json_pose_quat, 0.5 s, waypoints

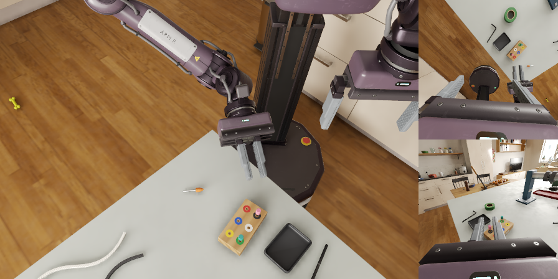R 499 -168 115, 95 22 -23, 22 -97 -1, 19. L 511 -24 308, 0 0 -100, 0 -100 0, 110. Camera 840 -260 717, -57 -1 -82, -3 100 1
{"right": {"position": [0.499, -0.168, 0.115], "rotation": [0.072, -0.781, -0.087, -0.615], "gripper": 0.019}, "left": {"position": [0.511, -0.024, 0.308], "rotation": [0.001, -1.000, 0.000, 0.001], "gripper": 0.110}}

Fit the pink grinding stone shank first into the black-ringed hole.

{"done": true}
